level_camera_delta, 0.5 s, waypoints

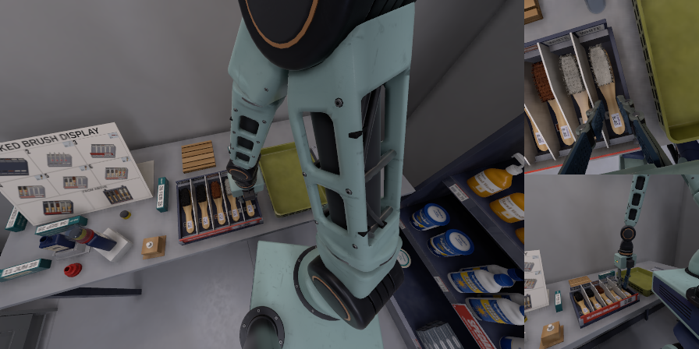R -54 637 300, -4 99 15, 96 0 27, 30. Base. Camera 696, 0 85 53, 100 0 0

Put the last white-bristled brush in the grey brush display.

R499491500500500500498 B500500500
